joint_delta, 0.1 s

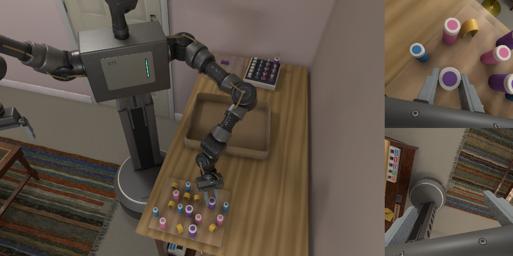R joints -17 139 29 108 -75 44 134, 432 -424 471, 0 0 -100, 0 -100 0, 110. L joints 83 30 -115 90 -43 -31 -38, 639 225 58, 50 -2 -87, -5 -100 0, 32. Torso joints 857. Base. Camera 1154 -26 1194, -63 19 -75, 29 96 1

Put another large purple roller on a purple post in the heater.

R501499500501500500500500 L523506516528448495553494 B500500500
